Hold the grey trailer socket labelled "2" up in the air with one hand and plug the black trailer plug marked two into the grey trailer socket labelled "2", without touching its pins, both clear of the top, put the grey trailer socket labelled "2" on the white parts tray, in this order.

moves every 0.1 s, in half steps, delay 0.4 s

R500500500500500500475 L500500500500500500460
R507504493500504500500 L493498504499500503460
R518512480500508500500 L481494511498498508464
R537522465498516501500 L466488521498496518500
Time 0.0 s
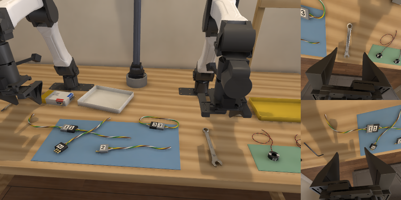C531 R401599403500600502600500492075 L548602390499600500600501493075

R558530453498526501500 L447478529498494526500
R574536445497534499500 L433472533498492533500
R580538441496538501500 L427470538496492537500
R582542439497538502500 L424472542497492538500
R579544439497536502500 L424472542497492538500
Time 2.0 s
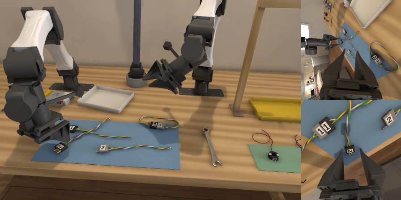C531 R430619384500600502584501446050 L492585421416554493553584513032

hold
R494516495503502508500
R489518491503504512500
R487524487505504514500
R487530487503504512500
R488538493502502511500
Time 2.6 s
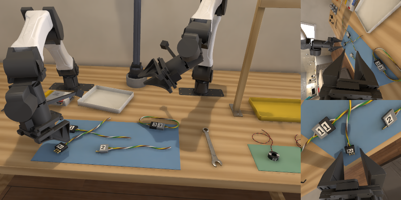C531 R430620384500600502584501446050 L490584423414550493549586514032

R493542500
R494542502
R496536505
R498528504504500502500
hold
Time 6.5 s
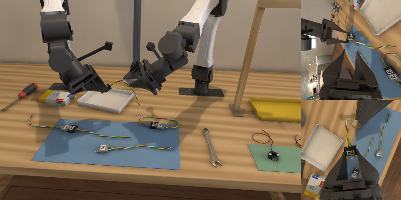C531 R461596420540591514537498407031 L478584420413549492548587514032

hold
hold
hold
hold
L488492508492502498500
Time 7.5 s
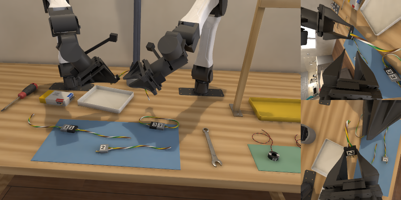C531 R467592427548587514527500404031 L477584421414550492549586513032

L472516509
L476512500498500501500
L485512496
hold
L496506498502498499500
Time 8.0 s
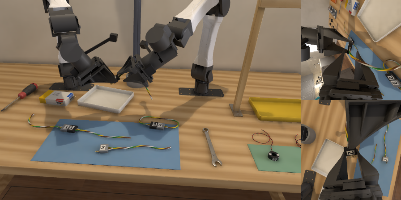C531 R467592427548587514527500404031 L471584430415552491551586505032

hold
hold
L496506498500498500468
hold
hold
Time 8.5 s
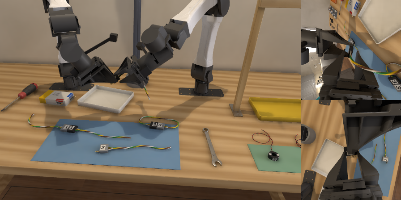C531 R467592427548587514527500404031 L468585430415551490551586504032

hold
hold
hold
hold
R505492504498500497519
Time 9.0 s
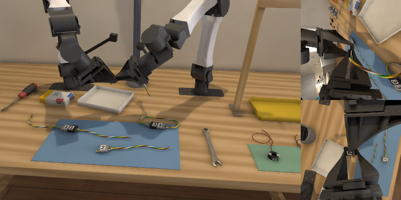C531 R467592427548587514527500404031 L468585430414551490551586504009

hold
hold
hold
R500492500
R492486496
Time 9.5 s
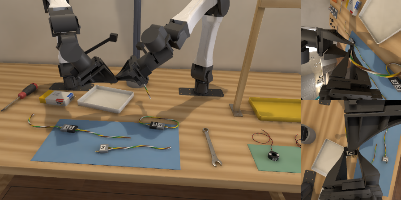C531 R467592427548587514527500404045 L468585430414551490551586505009

R483478492 L501504502
R472470487499500498500 L508496502500500500500
R470470484497496499500 L518490505
R474476486493488500500 L527486511
R480488489489480502500 L531474510497500502500
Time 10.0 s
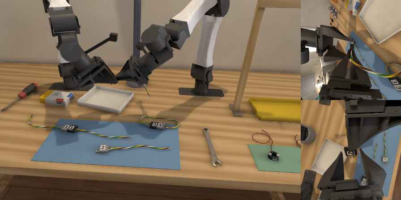C531 R466592427548587513527500404050 L468585430414551490551586505009

R492500491487472502500 L527458508495500503500
R498508494485466503500 L520454508496498501500
R499510491483464504500 L513454508
R499508491483464504500 L508462504496498501500
R502510492483464504500 L504472499
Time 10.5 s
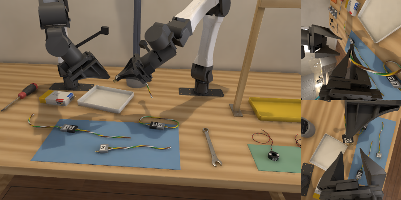C531 R460587424547588512534495406050 L471583430415551489551586504009

R500512490483464504500 L503480498
R500512490483464504500
R498512489483464504500
R497514488483464504500
R497514485485462503500
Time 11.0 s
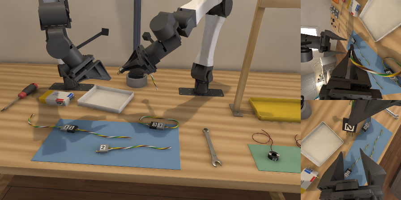C531 R460588422543590512559483421050 L474577432415552488552586505009

R498516487486462505500
R498516487486464505500
R495516486485464506500
R494516485486464505500
R494516485486462505500
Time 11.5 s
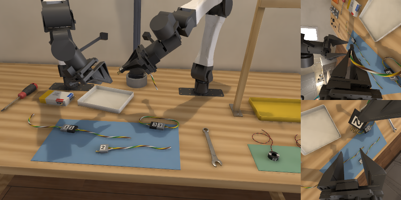C531 R460590419538592511578474443050 L474577432415552488552585505009

R496516483486462505500
R496516483486462505500
R497518481486462505500
R497518481487462506500
R496516483489468505500
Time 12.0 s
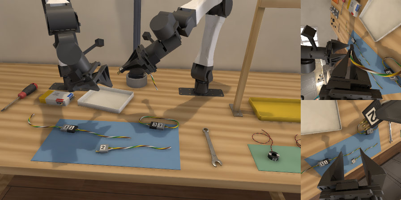C531 R459593415533594509592469476050 L474577432415552488552586505009

R497510492495482503500
R498506497
hold
hold
R498512489496484505500
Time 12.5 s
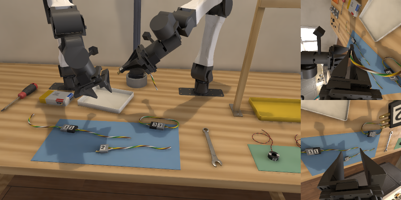C531 R459596411529595507595470508050 L474577432415552488552586505009

R497516481492470506500
R497518478489462505500
R497518478489462505500
R497518478487462506500
R496518476487462506500
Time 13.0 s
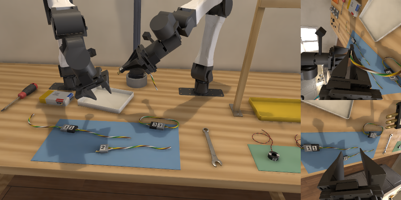C531 R458597409528596507594471517050 L474577432415552488552586505009

R498518475489460505500
R501520473490460507500
R501520473490462507500
R499520474490462507500
R499518474490460507500
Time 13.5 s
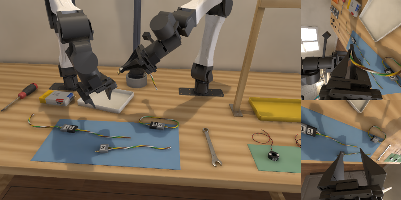C531 R458600404524597505584477549050 L474577432415552488552586505009

R501520473490460507500
R503520472490462507500
R503520472491462508500
R504518471490460507500
R505518472490460507500
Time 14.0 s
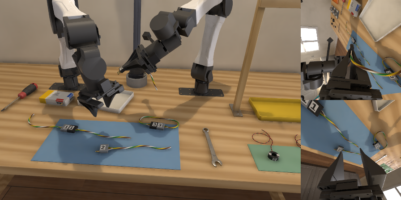C531 R458604398519598502565486575050 L474577432415552488552586505009

R507518471491462508500
R509520467491462508500
R510520469493460507500
R510520472493460507500
R511520471490462507500
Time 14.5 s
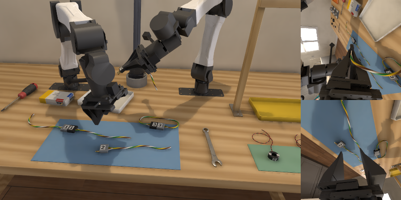C531 R459607392515599500538494592050 L474577432415552488552586505009

R512526468490464507500
R511540473493472507500
R508554483497478507500
R505540489495486503500
R503522493496494501500
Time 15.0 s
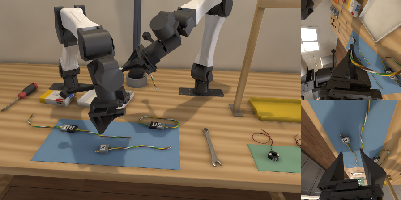C531 R461610385511599497507503600050 L474577432415552488552586505009

R502508499496498501500
hold
hold
hold
R493506493501502504500
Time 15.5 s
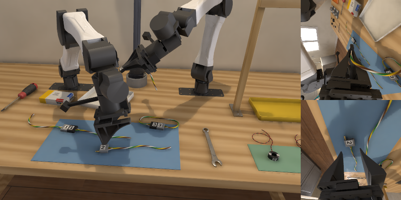C531 R462617381510599495495506600050 L474577432415552488552586505009

R483526490506504508500
R486542490510504510500
R484550491508504512500
R485548496506504508500
R487542499
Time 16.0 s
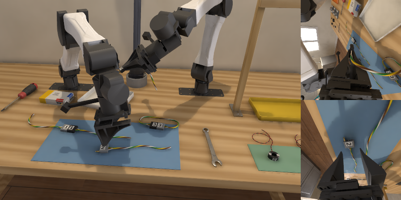C531 R462619382509600495495505600050 L474576432415552488552586505009

R490532500
R492524498
hold
hold
R492520498502502503460
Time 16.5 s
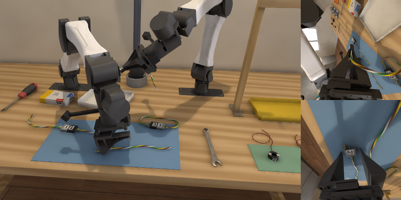C531 R460626380505600499496501600050 L474576432415552488552586505009

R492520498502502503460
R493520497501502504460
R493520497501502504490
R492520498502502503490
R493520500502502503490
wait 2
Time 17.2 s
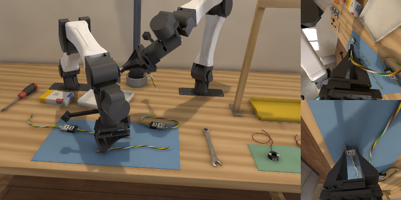C531 R460626380504600499496501600031 L474576432415552488552586504009

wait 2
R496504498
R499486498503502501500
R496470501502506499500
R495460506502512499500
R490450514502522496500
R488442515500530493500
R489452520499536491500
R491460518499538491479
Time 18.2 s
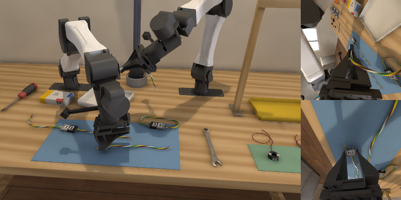C531 R460623381504600501498499600032 L474576432415552488552586504009

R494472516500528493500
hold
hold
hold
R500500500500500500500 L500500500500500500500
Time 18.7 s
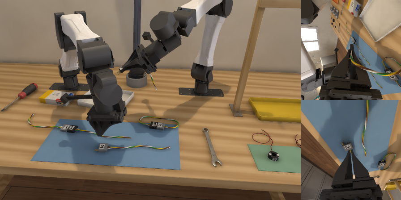C531 R457615385508600501524498597000 L474576432415552488552586504009

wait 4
R503496498497494499540
R505494494494488499540
R505500489492480498540
R508502487489472498529
R512502485487468499500
R515494483486470497500
R512492485487476499500
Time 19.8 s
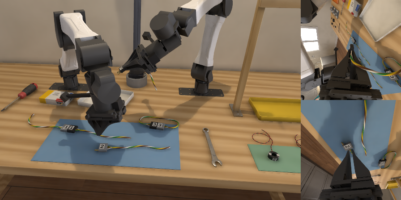C531 R458615385507600500524498597009 L474576432415552488552586505009

R507488488490482500500
R503488493
hold
hold
hold
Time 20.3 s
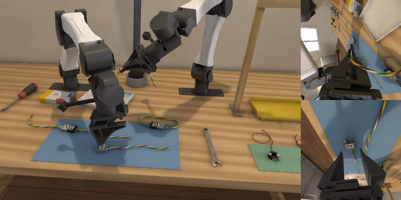C531 R460618382509600496501504600050 L474576432415552488552586505009

R501506497501502504500
R497524499504504509500
R499540496507506510500
R502552496506504508500
R501552502504502507500
R497544507504502507500
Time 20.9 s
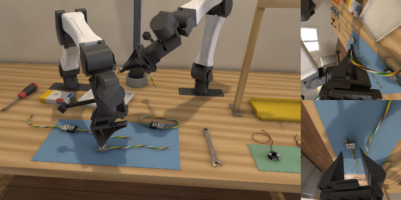C531 R460619382508600496497504600050 L474576432415552488552586505009

R496532505
hold
hold
R498526504503500505460
R498526504503500505460
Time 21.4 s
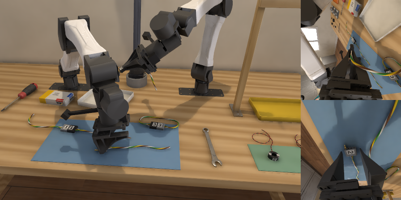C531 R460626382504600499500501600049 L474576432415552488552586505009

R497524502502500503460
R497524499501500504490
R500524500501500504490
R497524499502500503490
hold
R500524500
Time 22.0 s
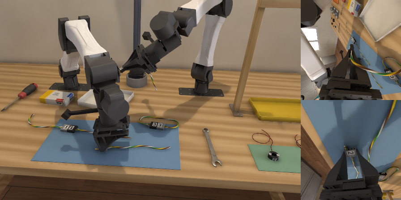C531 R460626382504600500500500600031 L474576432415552488552586505009

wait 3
R500506500501500502500
R498486501
R497464502502506499500
R496448505501514497500
R495444513501524494500
R489448522503532493500
R487450521499536491500
R491454518499540491500
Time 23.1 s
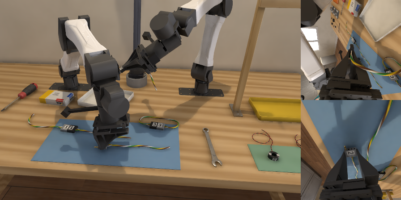C531 R459623383503600501502499600031 L474576432415552488552586505009

R491464523502540492500
R491470526504542492500
R491472530504542492500
R493472529504540492500
R493472529505540494500
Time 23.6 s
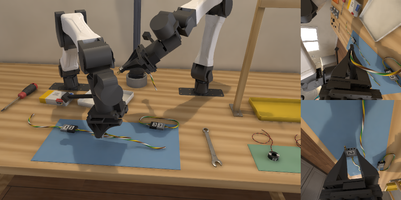C531 R457615387507600502526497596031 L474576432415552488552586505009

R495472528505540494500
R495474528507540493500
R497474528507540493500
R499474527507542493500
R499474527505542494500
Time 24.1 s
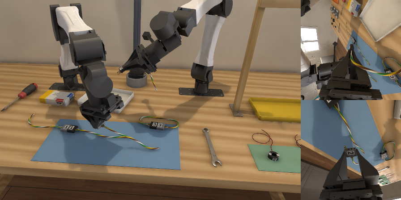C531 R455612393511599503557491582031 L474576432415552488552586505009

R498476526505540494500
R500476524505540494500
R501476523507540493500
R502476521507540493500
R502476521507540493500
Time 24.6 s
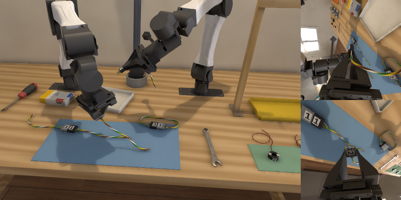C531 R454608400515599506581484557031 L474576432415552488552586505009

R503476519505538494500
R503482512503526493500
hold
hold
hold
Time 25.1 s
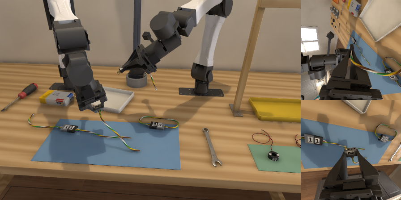C531 R454605406519598508594479526031 L474576432415552488552586505009

R503484508502518496500
R505480514505532494500
R504478517508538494500
R502478518508540494500
R503478519508540494500
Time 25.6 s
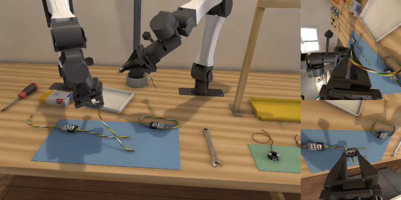C531 R454604407521597508596478515031 L474576432415552488552586505009

R503480519508540494500
R504480517508540494500
R503480515510540493500
R503480515511540495500
R503482515511540495500
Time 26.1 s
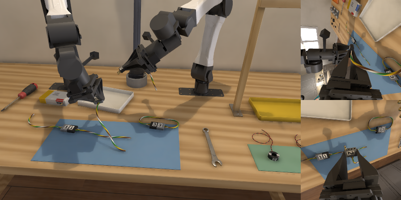C531 R454602411525596509596477488031 L474576432415552488552586505009

R505482514511538495500
R503484512511540495500
R502484513511540495500
R500484514511540495500
R501484512511538495500
